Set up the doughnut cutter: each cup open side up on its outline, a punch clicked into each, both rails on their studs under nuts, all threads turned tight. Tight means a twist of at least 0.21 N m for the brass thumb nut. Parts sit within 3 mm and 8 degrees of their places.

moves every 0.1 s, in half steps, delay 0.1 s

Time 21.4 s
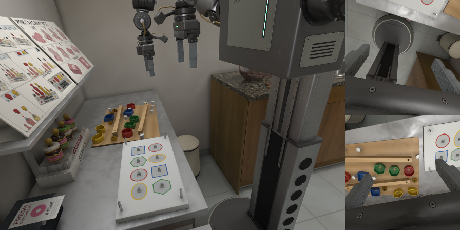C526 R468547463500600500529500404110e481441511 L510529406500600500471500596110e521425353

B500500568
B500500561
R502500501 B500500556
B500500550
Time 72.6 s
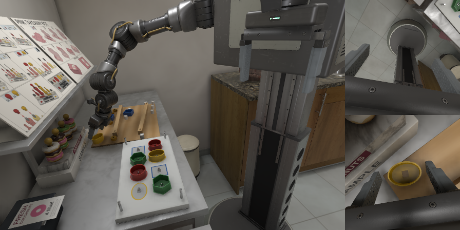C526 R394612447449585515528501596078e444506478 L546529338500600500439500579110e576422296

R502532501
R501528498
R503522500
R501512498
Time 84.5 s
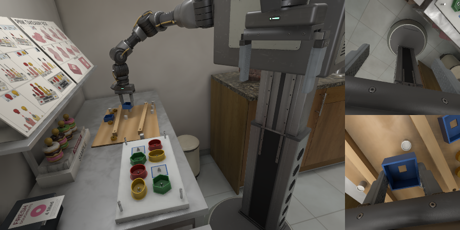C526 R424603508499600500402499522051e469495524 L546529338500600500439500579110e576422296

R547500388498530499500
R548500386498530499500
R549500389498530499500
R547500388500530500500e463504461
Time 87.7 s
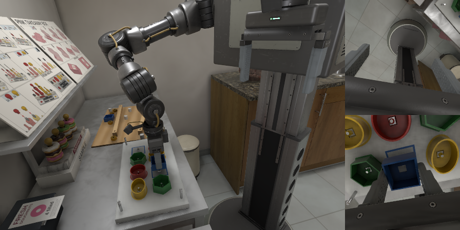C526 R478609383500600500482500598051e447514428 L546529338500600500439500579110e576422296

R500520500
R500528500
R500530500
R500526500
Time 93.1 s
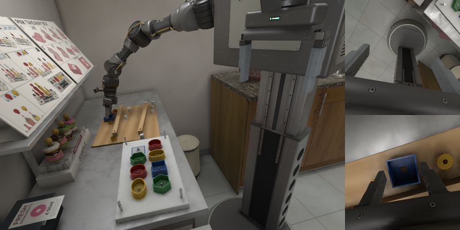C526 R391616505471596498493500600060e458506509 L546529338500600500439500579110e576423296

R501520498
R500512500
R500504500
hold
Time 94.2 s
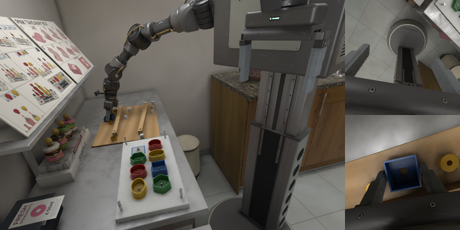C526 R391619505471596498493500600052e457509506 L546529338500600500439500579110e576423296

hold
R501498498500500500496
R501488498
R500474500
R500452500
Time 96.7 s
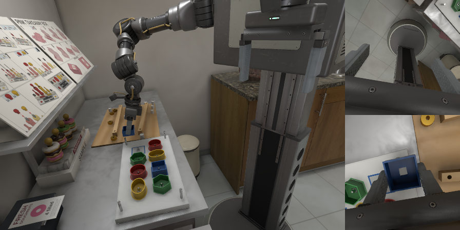C526 R442603430471595495484500599051e446502487 L546529338500600500439500579110e576422296

R550524425
R534530450500498500500
R518530476
R505520494
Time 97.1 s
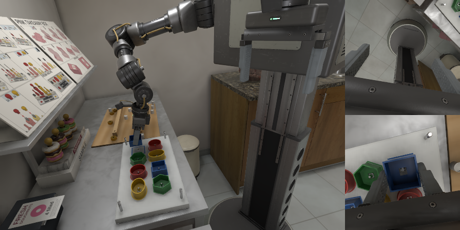C526 R451607417471596495482500598051e443508467 L546529338500600500439500579110e576422296

hold
hold
R501500498
hold
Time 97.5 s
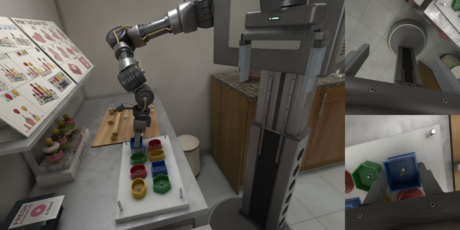C526 R451609417471596495482500598051e443511466 L546529338500600500439500579110e576422296

R501506498
R500516500
R502526501
R502530501
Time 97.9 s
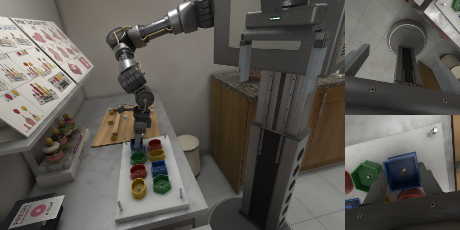C526 R452611416471596495482500598051e443511465 L546529338500600500439500579110e576422296

R500526500
R500520500
R500512500
R500506500
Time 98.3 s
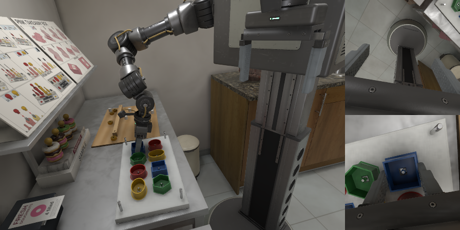C526 R452616416471596495482500598051e444515466 L546529338500600500439500579110e576422296

hold
hold
R500500500500500500510
R500500500500500500505
hold
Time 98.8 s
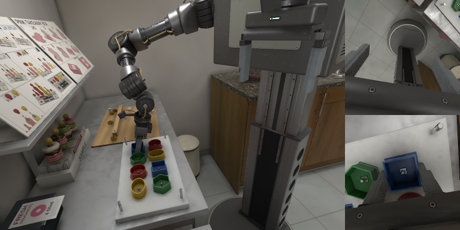C526 R452616416471596495482500598051e444515466 L546529338500600500439500579110e576422296

hold
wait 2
R503498500
R503490500e495488493
R500478500
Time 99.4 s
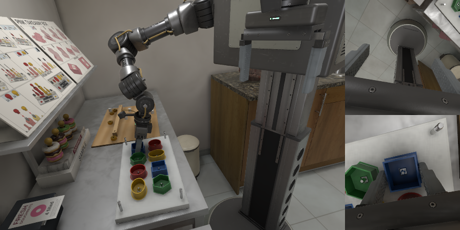C526 R452616417471596495482500598056e444515466 L546529338500600500439500579110e576422296

R498460499
R499450504
R486454522500504503500
R470468551500508503477
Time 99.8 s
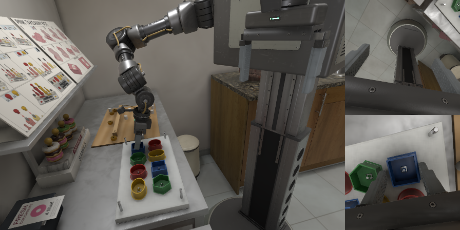C526 R452610416471596494482500598056e443511465 L546529338500600500439500579110e576422296

R455482582499512504500
R444492601499514504500
R439498613499516507500
R437500612499518507500e538476610
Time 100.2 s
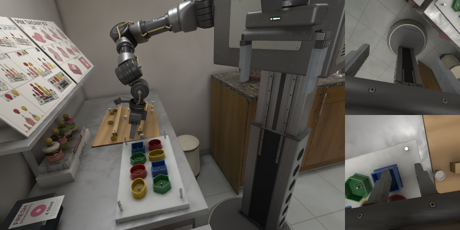C526 R444605430468595496489500599035e445506481 L546529338500600500439500579110e576422296

R436498613501518508500
R436498611501516508500
R437498612501516508500
R437500612499518507500
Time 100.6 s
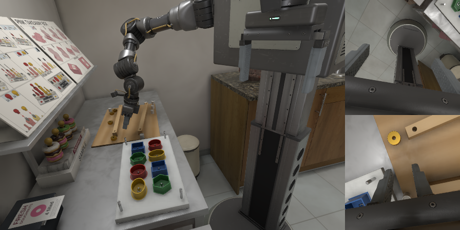C526 R432605451464593500500500600033e453502502 L546529338500600500439500579110e576422296

R436498613500518506500
R437498612500518506500
R436498613502516507500
R437498612501516508500
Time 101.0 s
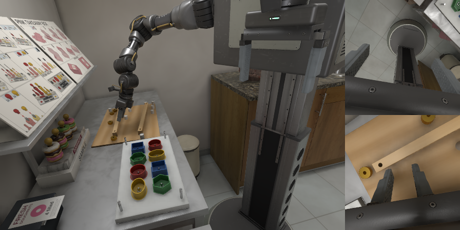C526 R419605473460592505512500599033e462499515 L546529338500600500439500579110e576422296

R437498612501518508500
R438498615502518507500
R438498615502518507500
R439498613502516507500
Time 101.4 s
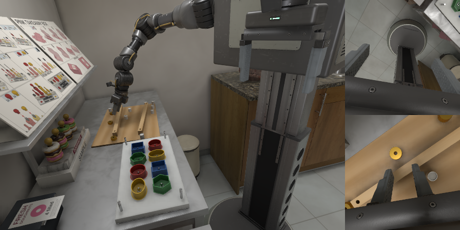C526 R407605494457590510523500597033e467498521 L546529338500600500439500579110e576422296

R437498612504518508500
R437498612504518508500
R437498612504518508500e484508481
R441502610502516507500
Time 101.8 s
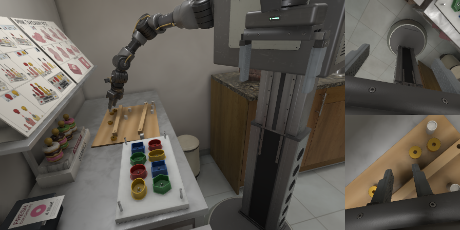C526 R395605516454587517535500594033e467498521 L546529338500600500439500579110e576422296

R445512597502514507500
R456526580503512505500
R472534552503508503500
R487532525502504501500
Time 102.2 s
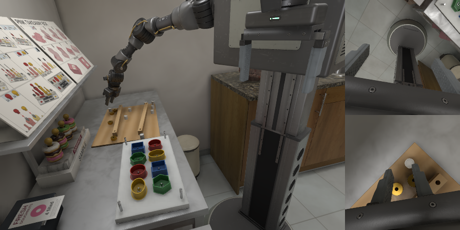C526 R384607536453585522543500590033e462504514 L546529338500600500439500579110e576422296

R498522506
hold
R501500498
hold
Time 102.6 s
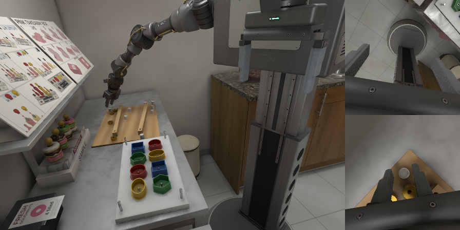C526 R383612539453585524545500589033e460509510 L546529338500600500439500579110e576422296

hold
hold
hold
R498500499
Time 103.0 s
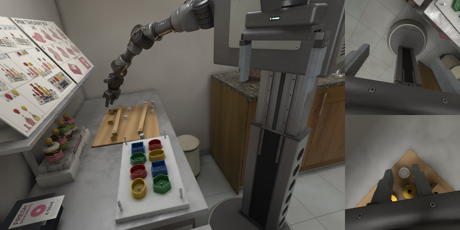C526 R383612539453585524545500589033e460509510 L546529338500600500439500579110e576422296

hold
hold
hold
R500510500
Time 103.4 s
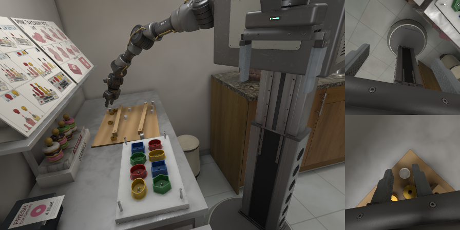C526 R382612539453585524545500589033e460510510 L546529338500600500439500579110e576422296

R500520500
R501530498
R502530501
R501530498
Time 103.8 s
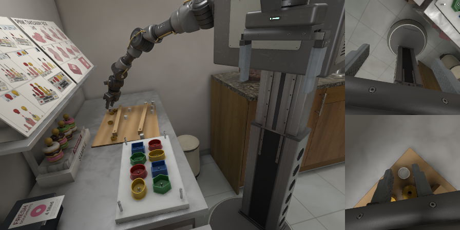C526 R382616539453585524545500589033e460513508 L546529338500600500439500579110e576422296

R502522501
R501514498
hold
hold
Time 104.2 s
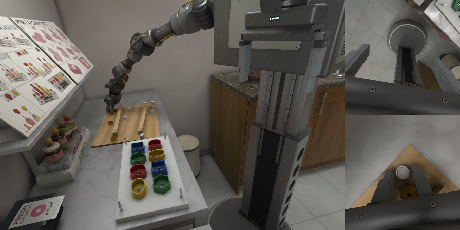C526 R383620539453585524545500589033e460518505 L546529338500600500439500579110e576422296

R500498500500502500467
hold
hold
hold
hold
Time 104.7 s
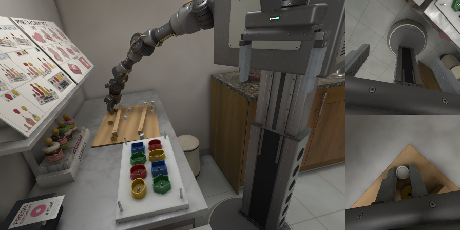C526 R383619539453585524546500589020e460518505 L546529338500600500439500579110e576422296

hold
R500498500
R500488500
R500472500
R502452501
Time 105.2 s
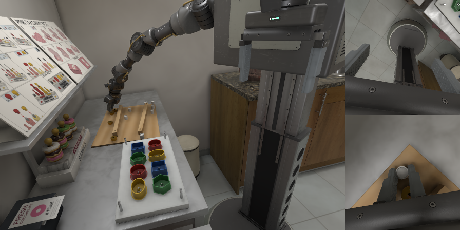C526 R382618539453585524546500589020e460518505 L546529338500600500439500579110e576422296

R503438500
R507434488
R515442473500498500500
R529458446
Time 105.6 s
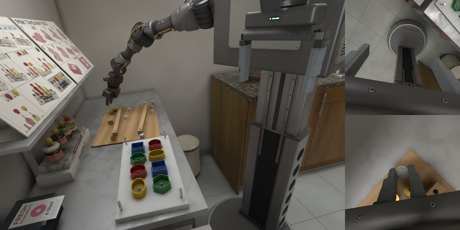C526 R383607538453585524546500589020e461507512 L546529338500600500439500579110e576422296

R542474423500498500500
R553488403
R558494394500498500500
R560500391
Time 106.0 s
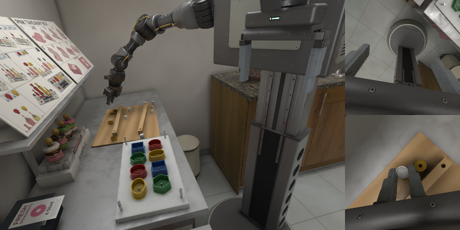C526 R391602523452585524545500589020e466499520 L546529338500600500439500579110e576422296

R560500391498496499500
R560502391
R560502391e480500480
R560502391500498500500e471506466
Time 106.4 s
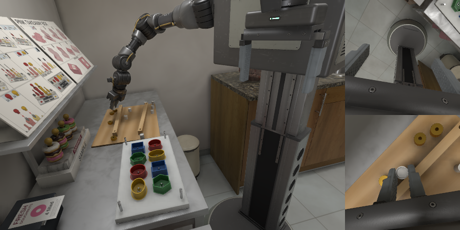C526 R403602502452585523543500590020e467498521 L546529338500600500439500579110e576422296

R557500391e464506459
R560500391501498498500
R559500393
R560502391500498500500
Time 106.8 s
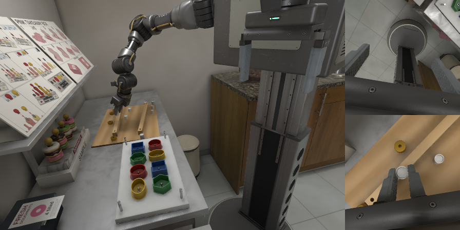C526 R415602481452585522542500591020e460499513 L546529338500600500439500579110e576422296

R560502391500498500500
R559500393500498500500e447528392
R559500393e445526373
R561502390501498498500e443514347
